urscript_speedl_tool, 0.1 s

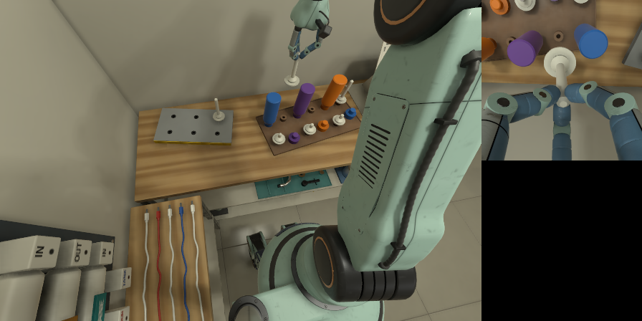R 176 390 550, 0 100 0, -95 0 30, 6, tips 0 -10 145, 11 6 146, -9 5 146. Base. Head -14 64. Camera 1507, 0 90 44, 100 0 0

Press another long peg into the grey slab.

speedl(in_tool([0.077, 0.227, 0.022, 0.04, -0.04, 0.07]), a=5)
rq_move(206)
set_thumb([0.000, 0.000, 0.000])
set_index([0.000, 0.000, 0.000])
set_middle([0.000, 0.000, 0.000])
set_base([0.000, 0.000, 0.00])
set_head([0.00, 0.00])
